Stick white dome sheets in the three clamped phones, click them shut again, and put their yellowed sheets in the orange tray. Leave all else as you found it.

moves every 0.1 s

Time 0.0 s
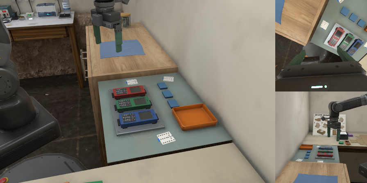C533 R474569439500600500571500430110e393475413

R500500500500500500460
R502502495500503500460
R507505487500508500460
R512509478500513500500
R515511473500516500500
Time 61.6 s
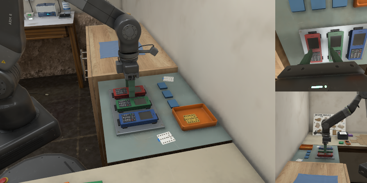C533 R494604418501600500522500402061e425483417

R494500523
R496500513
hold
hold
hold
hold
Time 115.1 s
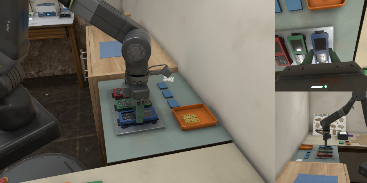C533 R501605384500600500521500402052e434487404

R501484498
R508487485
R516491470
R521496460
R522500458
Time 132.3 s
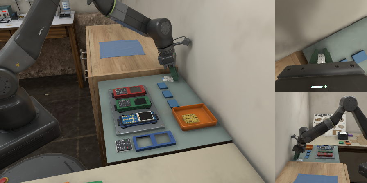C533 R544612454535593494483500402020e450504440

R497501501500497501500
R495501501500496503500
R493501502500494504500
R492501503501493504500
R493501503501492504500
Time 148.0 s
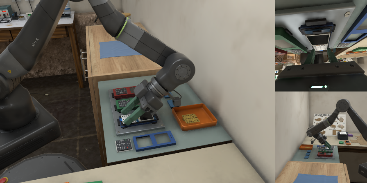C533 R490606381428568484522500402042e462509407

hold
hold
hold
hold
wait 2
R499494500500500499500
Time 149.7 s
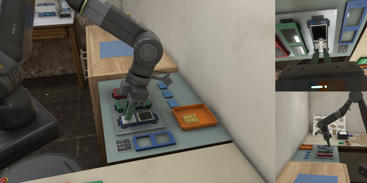C533 R492606382475597494522500402015e440490405

R503499500504500482500
R502499501504500482500
R502499501504500484500
R501499501502500490500
hold
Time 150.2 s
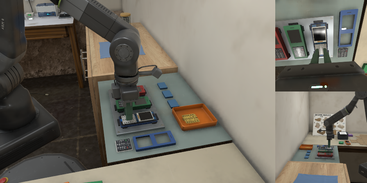C533 R494606382500600500522500402015e429485404

hold
R499500500
hold
hold
R499500501
hold
hold
R499500501
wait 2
R499503500
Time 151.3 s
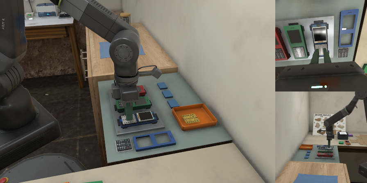C533 R494606382500600500522500402015e429485404

R499506500
R499507500
R500505500
hold
hold
hold
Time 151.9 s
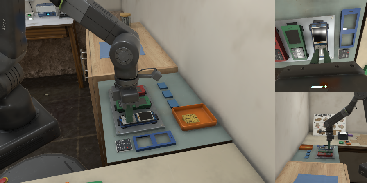C533 R494608382500600500522500402015e430485404

R499497500
R499491497
R497488483
R495490467500500500536
R494498456
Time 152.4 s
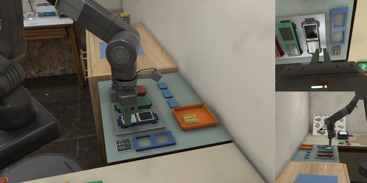C533 R493604372500600500522500402015e428485401

R494505455
R494510464
R496512476
R498509488
hold
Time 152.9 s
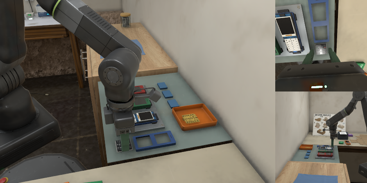C533 R491609358500600500522500402051e432487393

hold
R499499501
hold
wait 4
R499503501
R499507501
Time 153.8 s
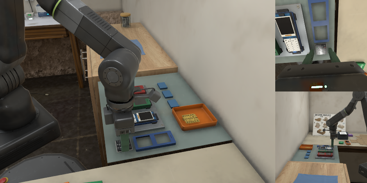C533 R491610358500600500522500402051e433487393

R499508500
R500507500
hold
hold
R499499501500500500486
hold
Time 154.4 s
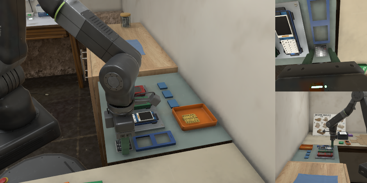C533 R491612358500600500522500402051e434489392

hold
hold
hold
hold
R499491500
R499482502
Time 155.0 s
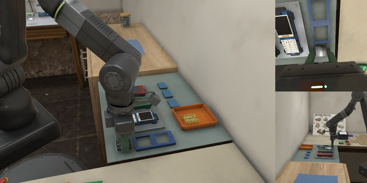C533 R491611358500600500522500402040e434488393

R501477513499500499500
R503478527499500498500
R506486540498499497500
R506495547498499496500
R505503542498499497500
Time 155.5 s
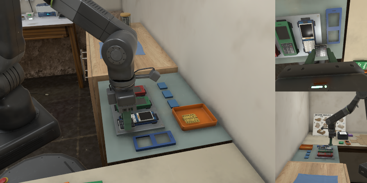C533 R493603371503600498522497403040e426483401

R503506531499500498500
R502505517
R500502506
hold
hold
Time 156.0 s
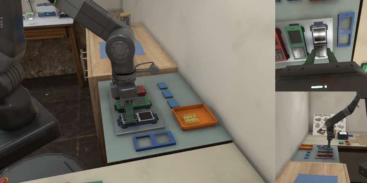C533 R494605382506600496522495403040e426483405

R499501500
R499502500
R499503500
R499503501
hold
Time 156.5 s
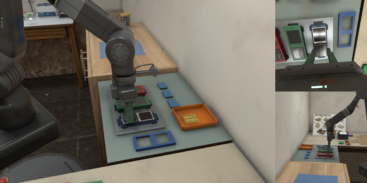C533 R494607382506600496522495403040e427484405

R498500501
R498499501
R498499502
R498500501502499500500
R498501501505500501500
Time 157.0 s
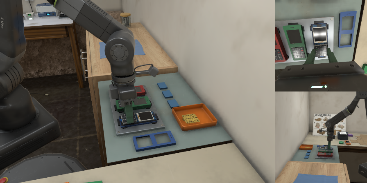C533 R494607382506600497523496403040e427484405

R498501501504501501500
R498500500502502501500
R498500500500502503500
R499501500499501505500
R499501500499500505500
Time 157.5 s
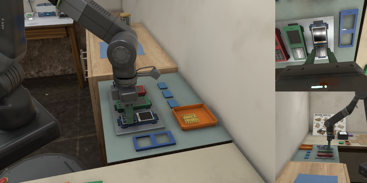C533 R494607382502600500521500402040e429485404

R499501500500499502500
hold
hold
hold
R500500500500500500509
hold
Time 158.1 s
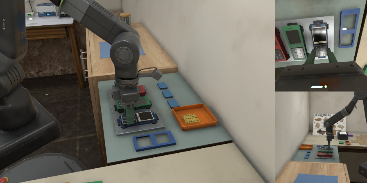C533 R494607382500600500522500402040e430485404

hold
R499500501
hold
hold
hold
R500492500
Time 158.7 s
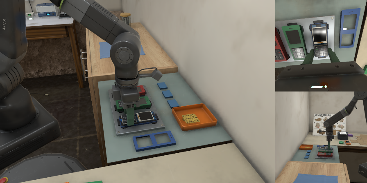C533 R494608382500600500522500402049e430485404

R503486496
R515489484
R528496470500500500512
R535501463
R534504463
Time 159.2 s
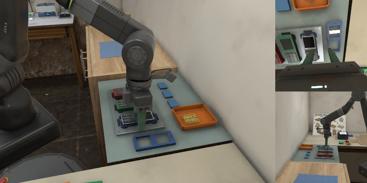C533 R504604371500600500521500402049e436489399

R527509471
R518511480
R509508490
hold
hold
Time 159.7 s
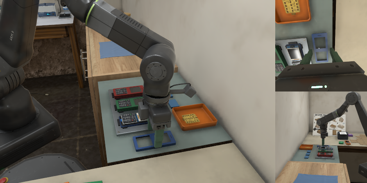C533 R513608362500600500521500402061e445495394

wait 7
R500498500
hold
hold
hold
hold
hold
hold
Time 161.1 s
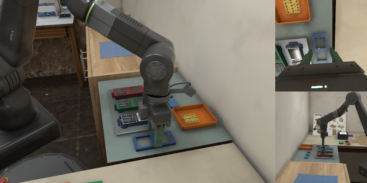C533 R513608362500600500521500402061e445495394

R499504501
R498509501
R498510501
R499507500
R500504500
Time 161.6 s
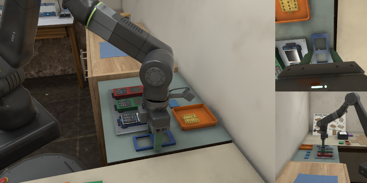C533 R513612362500600500521500402061e447496394

hold
hold
R499499501500500500481
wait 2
R499499500
hold
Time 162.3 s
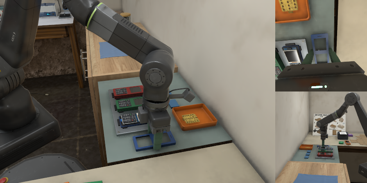C533 R513612362500600500521500402052e447496393

hold
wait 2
R499494500
R499488501
R499479502
R496474506499500499500
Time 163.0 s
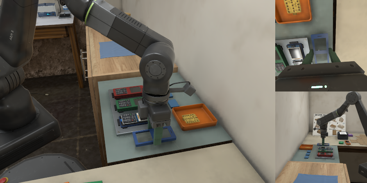C533 R513606363500600500521500402052e445495394

R489480519496500498500
R481490533494500497500
R477496540492499496500
R477498539493499496500
R482503532495499498500
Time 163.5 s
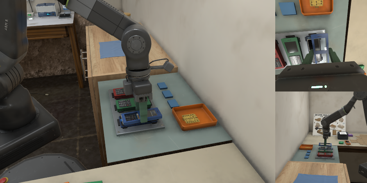C533 R503602380506599488522487403052e432486405

R487506523497500499500
R493504513
hold
hold
R499500500
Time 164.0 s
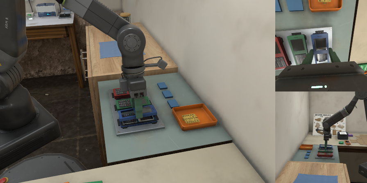C533 R501604384507599487522486403052e429485408

hold
R499502500
R499505500
R499506500
R499505500
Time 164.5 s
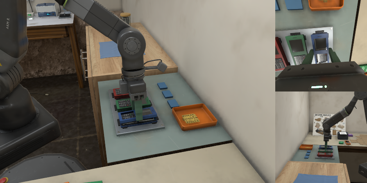C533 R501606384506599487522486403052e431485408

R500503500
R501501500
R501499499
R500499499
R500500499502500501500
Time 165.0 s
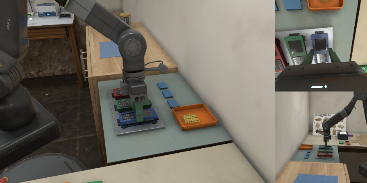C533 R501607384506599487522486403052e432486408

R500502499504500503500
R500502499506501504500
R500502499507501502500
R499502500507500501500
R499502501505500501500
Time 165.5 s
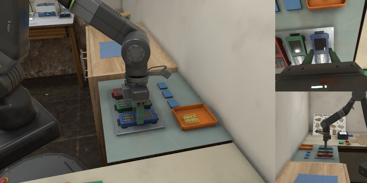C533 R501608384501600499522499402052e434487405

R499501501503500501500
hold
hold
R499503500
R499506500
R499508500
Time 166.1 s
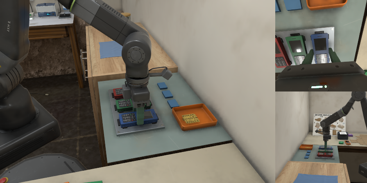C533 R501608384500600500522500402052e435488404

R499510501
hold
hold
R499506501
R499503500
R499500500
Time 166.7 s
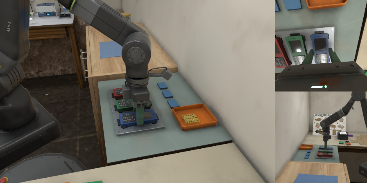C533 R501608384500600500522500402052e435488404

R499498500
R499497501
hold
R499497501500500500500
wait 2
R499498500
R499500500500500500510
R499500500500500500509
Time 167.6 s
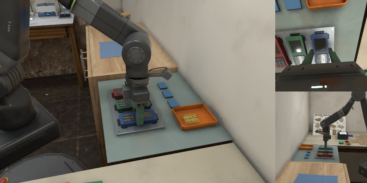C533 R501608384500600500522500402052e435488404

hold
hold
hold
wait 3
R499491501
R498481500
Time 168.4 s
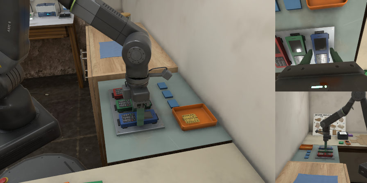C533 R501607384500600500522500402061e434487404

R492471499
R485465497500500500540
R478460496500500500540
R476457495500500500540
R478462495500500500540
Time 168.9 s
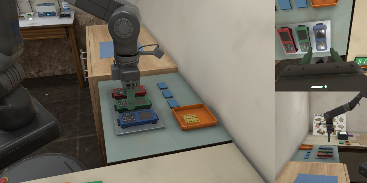C533 R495591382500600500522500402062e418480405

R483472497500500501537
R491485499
hold
hold
hold
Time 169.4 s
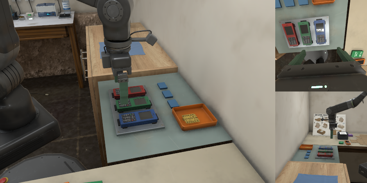C533 R489581381500600500522500402110e411478405

hold
hold
hold
hold
hold
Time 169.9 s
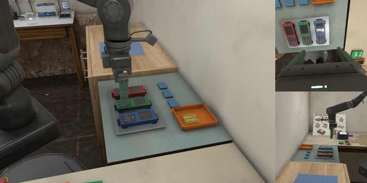C533 R489581381499600500522500402110e411478405

hold
hold
hold
hold
hold
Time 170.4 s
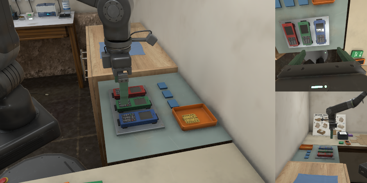C533 R489581381499600500522500402110e411478405

done
